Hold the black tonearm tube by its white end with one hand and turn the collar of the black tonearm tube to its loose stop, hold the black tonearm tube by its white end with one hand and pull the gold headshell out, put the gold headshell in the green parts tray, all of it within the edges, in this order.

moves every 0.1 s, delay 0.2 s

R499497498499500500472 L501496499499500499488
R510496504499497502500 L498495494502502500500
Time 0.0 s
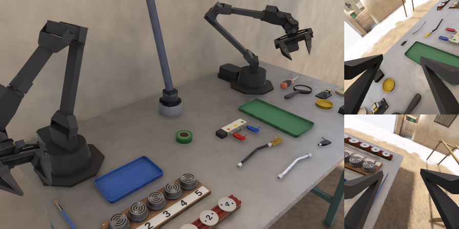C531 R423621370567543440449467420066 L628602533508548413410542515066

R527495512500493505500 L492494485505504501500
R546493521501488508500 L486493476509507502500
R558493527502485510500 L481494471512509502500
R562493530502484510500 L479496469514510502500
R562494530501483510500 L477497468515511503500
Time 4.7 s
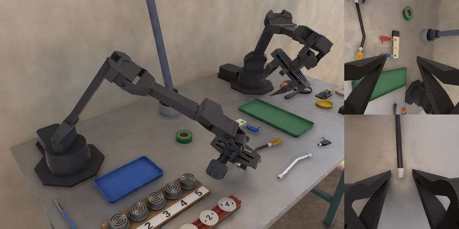C531 R552659433528590532574500433031 L576607472443578527455443568054

hold
hold
R501495504
R500481504499499498500 L498496500499500501500
R499465504496499496500 L499499500501500502500
R499452504491497492500 L499503499502499503500
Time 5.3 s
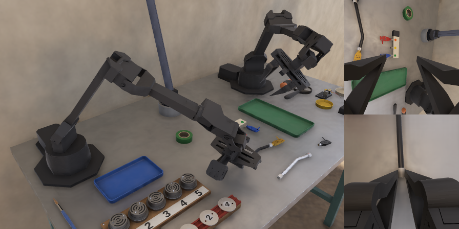C531 R552659433529590532574500433011 L576607472443578527455443568054

R501443505486496486500 L500507499504499504500
R502441506482496483500 L501509500505499505500
R500443508481496483500 L502511500507499505500
R498445511480495484500 L501511500507499506500
R496447512480495484500 L501510499506499506500
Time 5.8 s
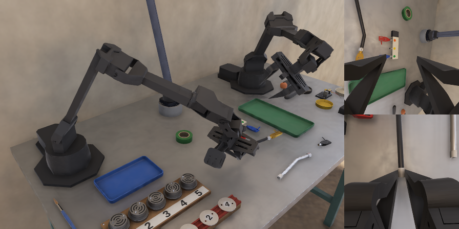C531 R551648434535592519576484436011 L576610471440574531457438566054

R494449513480495484500 L501508498505499505500
R492450514480495484500 L501507499504500505500
R491450514480494485500 L501506498504500504500
R491450515480494485500 L501504498503500504500
R491452515482494485500 L501503497503500504500
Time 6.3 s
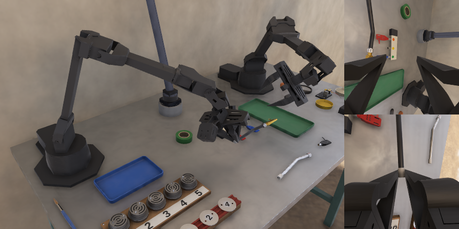C531 R548635439549587498574457449011 L576616471435566537461429559054

R492455514484495486500 L501502498502499503500
R494460511486495488500 L501500498501499503500
R495466508489496490500 L501499498501499502500
R497473505
R498478503496499494500 L501496499500500501500
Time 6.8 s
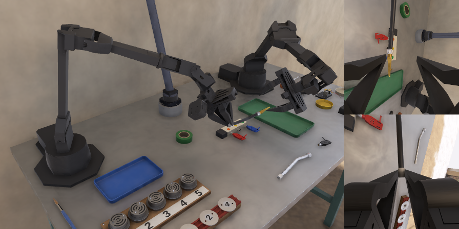C531 R544623445561577482570437466011 L576620471432562540464425555054

R499482501
hold
L501495499499500501480
L497504501502500505500
L493514503506500508500
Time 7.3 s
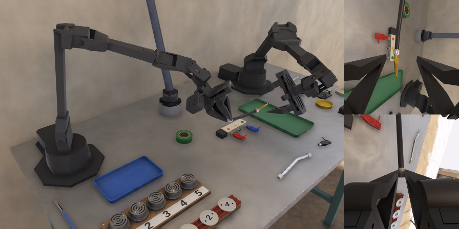C531 R544621445563575480569434469011 L576621471432561541464424554054

L488519505508499510500
L485517506508499509500
L484510505506499508500
L485505505504500506500
L488501504502500504500
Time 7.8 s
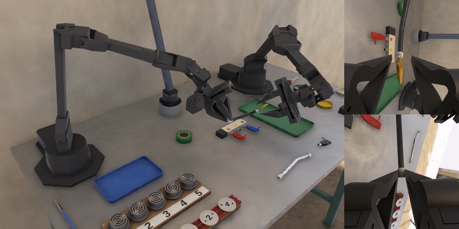C531 R544621445563575480569434470011 L573627472426550545471416546034

hold
hold
hold
L498495499499500501476
hold
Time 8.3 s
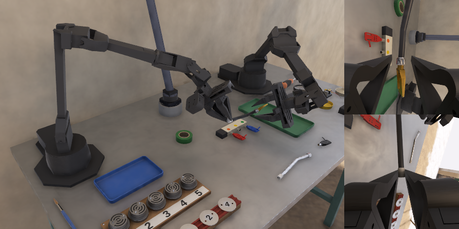C531 R544621445563575480569434470011 L570629474425546547475413543034

hold
hold
L499494499
hold
R500485500502500497500 L499493499497500500495
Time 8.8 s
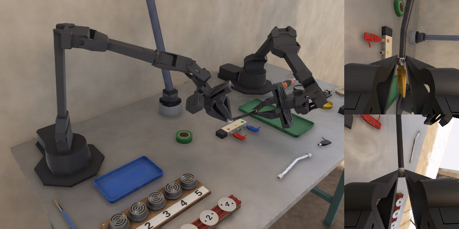C531 R544621445563575480569434470011 L570629474424545547475413543014

R502489497506500501500 L499489499492500496500
R505494494510501506500 L499485500485500491500
R507496492514501509500 L500483500480500487500
R508500490518502511500 L502481499477499485500
R507502490520502512500 L500484498477499485500
R505503491520501513500 L499486498476500485500
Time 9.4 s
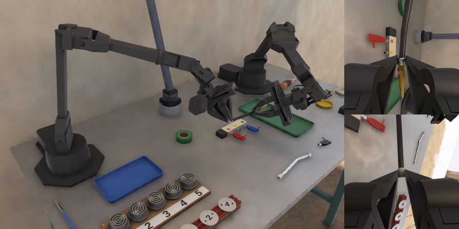C531 R544623444554584492576448461011 L570630474431561539465425556014

R505503492521501513500 L499486498476500485500
R504503493521501513500 L499486499476500485500
R504503494521501513500 L499487499477500485500
R504503495520501513500 L500487498477500486500
R505502495520500512500 L501487498477500486500
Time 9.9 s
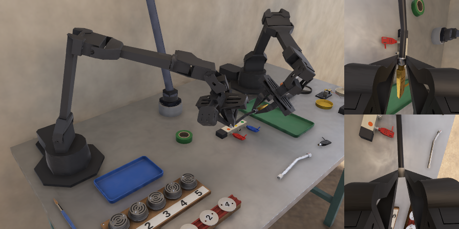C531 R545627441537592514583474451011 L570630473445581521453449572013

R505502496521500512500 L501487498477500486500
R504502497521500512500 L501487497476500485500
R504502497521500512500 L501487497476500485500
R503502498520500512500 L501488497477500485500
R503501499520500512500 L501488497477499486500
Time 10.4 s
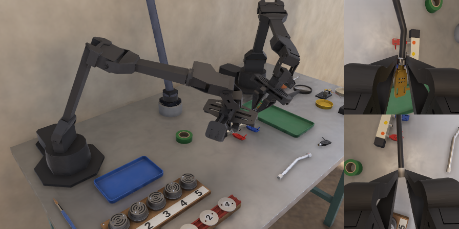C531 R545631441518590539585505448011 L570631473462593498446480582013

R503501501520501513500 L502488498477499486500
R502501501521501513500 L503488498477499485500
R502501501521501513500 L503488497477500485500
R501500501521501513500 L503488497477500485500
R501500501521501512500 L503489496477500486500
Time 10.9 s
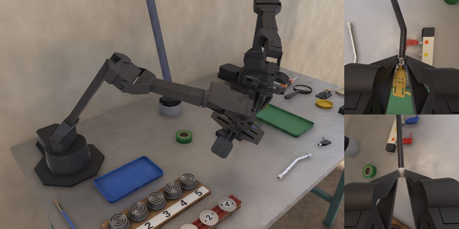C531 R545636442499576564580539455011 L571631472484594470445517582013

R501500502520501512500 L503488496478500486500
R501499502520501511500 L503488497479500486500
R501498502518500510500 L503488497480500487500
R500496501516500508500 L502487497482501489500
R501495499513500506500 L501487497484501491500
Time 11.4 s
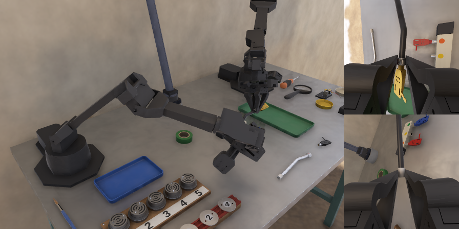C531 R544640443487558581571562467011 L572632472501586449450544575013

R501493498
hold
R502491497502501499500
hold
L500487499496501500531
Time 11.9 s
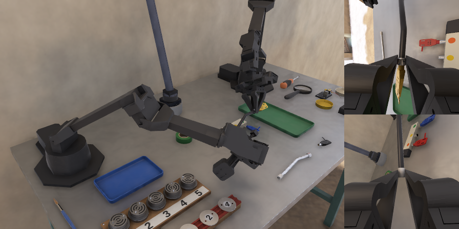C531 R543641444483548586567570474011 L572632471507580440455556569013

hold
hold
L499487498497501501500
hold
hold
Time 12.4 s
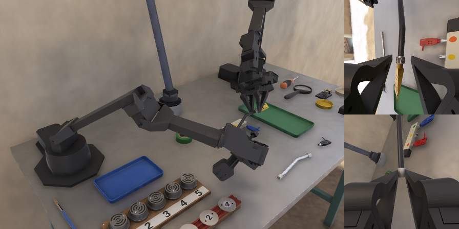C531 R543641443484547587566570474011 L572632471508580440455557569042

R502490500500500497500 L500485498497500502500
R503485499495500493500 L499479500500500505500
R503479498488500488500 L498472503504500509500
R504473497483500483500 L498466506508500513500
R505466497480500480500 L499464508511499516500
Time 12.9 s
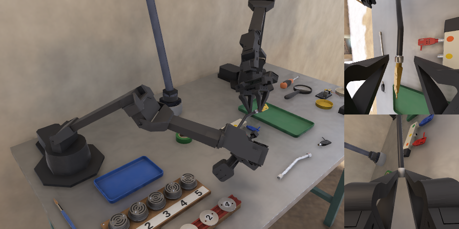C531 R543642443484551585567568471011 L572631473505582443455553572044

R505468497479500480500 L501467508512499517500
R504471497479500481500 L504470507512499517500
R504472497479500481500 L508476506513500517500
R504471498479500481500 L512481504514500517500
R503471499480500482500 L514484502513500515500
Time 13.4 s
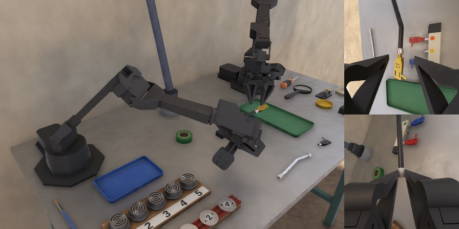C531 R545637441497573568579543457011 L573624477488591461448527581044

R503471500482500483500 L514488501512500514500
R502473500485500486500 L511488500509500511500
R502475500489500488500 L508488499507500509500
R501478500493500491500 L505489498
hold
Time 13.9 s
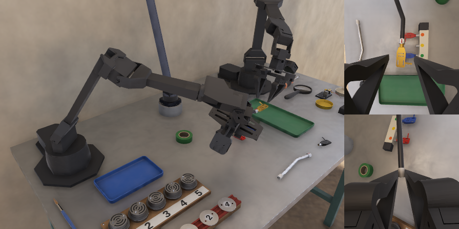C531 R545633441510586550584519449011 L579622478472593478446504584044

hold
R502481501498499495500
hold
hold
L499505496499500501496
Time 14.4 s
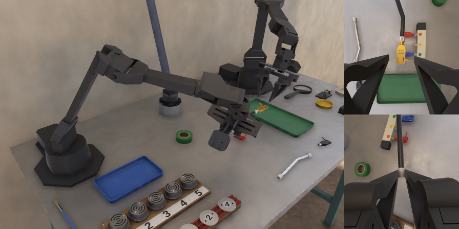C531 R545633440511588547584516449011 L579621479470593480446500584044

L498516495500500502500
L497522494500500503500
L496522495
L495516495499499503500
L495511495
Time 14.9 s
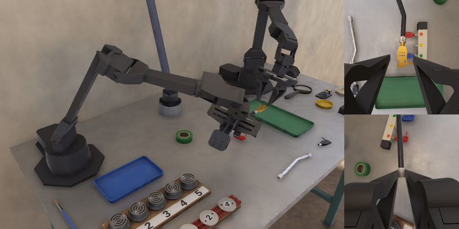C531 R545633440511588547584516449011 L578628477468593481446498584040

L496506497499500502500
hold
hold
hold
L498497498499500500460
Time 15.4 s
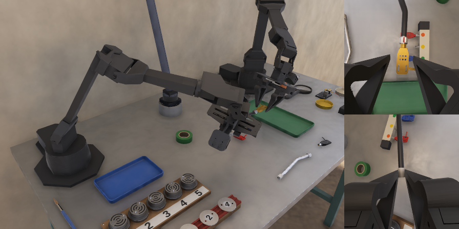C531 R545633440511588547584516449011 L577630477466592481446497584040

hold
hold
L499497498
hold
hold
R502480501 L500496499
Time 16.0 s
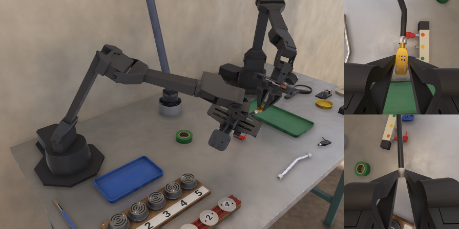C531 R545633440511588547584516449011 L577631477466592481446497584020

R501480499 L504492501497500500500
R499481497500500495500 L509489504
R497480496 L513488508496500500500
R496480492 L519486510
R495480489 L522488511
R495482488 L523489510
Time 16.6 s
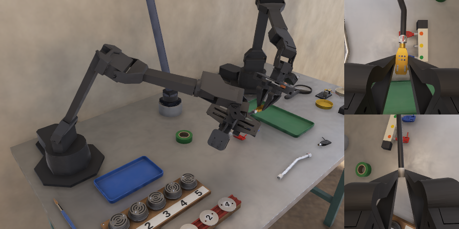C531 R544633441511587548585517449011 L578630479465592481447498585019

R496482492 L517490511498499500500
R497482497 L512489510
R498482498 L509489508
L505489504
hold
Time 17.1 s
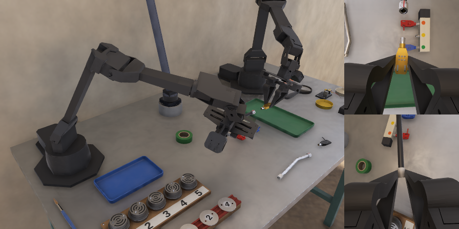C531 R542633438512587547585516449011 L585631483466592481446498584019

hold
R508492497497504494500 L512496508
R514503495495508492500 L524503517497500499500
R520515492493511491500 L539510526496499498500
R523522491492512490500 L547513531
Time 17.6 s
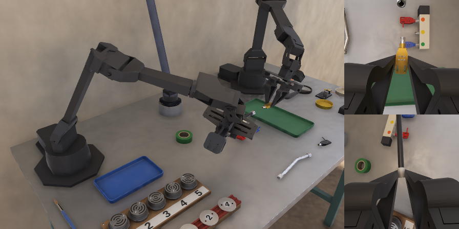C531 R543635437515588545583514446011 L588632486466592482447497585019

R522527492493511490500 L547517533497498498500
R519532493494510492500 L543521531498498498500
R514533497 L533529524499497498500
R510532500499503496500 L521534515499498499500
R506530502 L512535508
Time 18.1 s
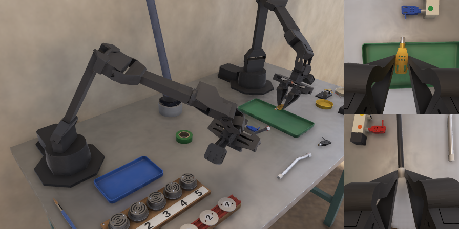C531 R550647434530589534575500434011 L605643499469593481446499584019

R503525502 L505534503500499500500
R502519501 L503526500
R502513501 L501519499
R502507501 L501511499
hold
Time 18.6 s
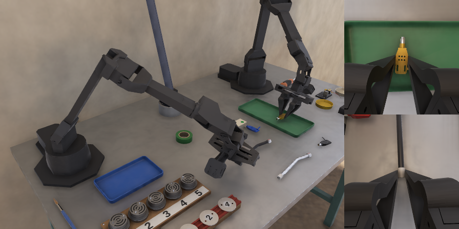C531 R551658434531589534575499434011 L608655501469593481445499584019

hold
hold
R502495501500500499534 L501499498499499500531
R502494501 L501498498
R502491500500500498500 L501496497
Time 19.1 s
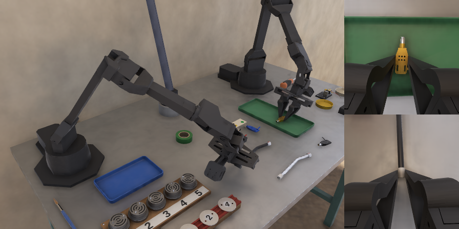C531 R551659434531589534575499434016 L608656501469593481445499584021

R503486498499500497500 L502491497
R500470493 L504476497498500499500
R495452488498501496500 L507458499497501498500
R486434487 L508441506
R479425489499502495500 L507435516
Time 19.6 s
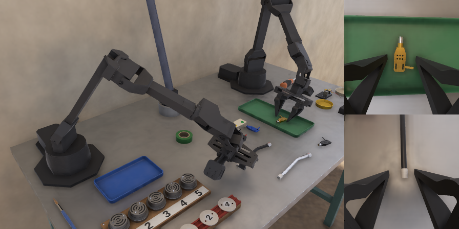C531 R550657434529589534575500434045 L608653502469593482445498584050

R475432494 L502443524
R477444498 L499455526498501499500
R484459499 L497471521
L498484513500500500500
hold
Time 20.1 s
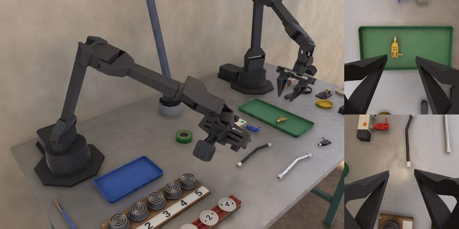C531 R542638432532589533574499433045 L609635510470593481446500584050

hold
hold
hold
hold
hold
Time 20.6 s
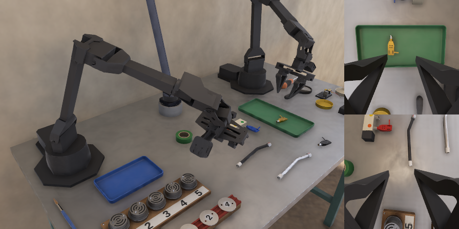C531 R541637432531589533574499433045 L608634511469593482446499584050

hold
hold
hold
R500484499
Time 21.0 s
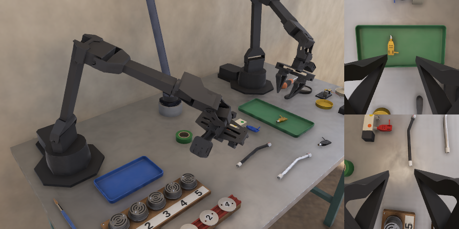C531 R541637432531589533574499433045 L608634511469593482446499584050

hold
hold
R500484499
done
